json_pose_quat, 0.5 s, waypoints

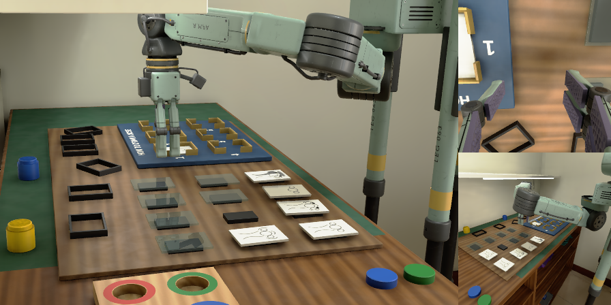R 663 9 865, 0 8 -100, 1 100 8, 70. Base. Camera 898 1251 1209, -28 -92 -27, -96 28 2
{"arm": {"position": [0.663, 0.009, 0.865], "rotation": [0.003, -0.002, -0.999, -0.039], "gripper": 0.070}, "base": [0.000, 0.000, 0.000]}

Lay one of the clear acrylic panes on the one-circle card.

{"arm": {"position": [0.704, 0.109, 0.853], "rotation": [0.003, -0.003, -1.000, -0.002]}}
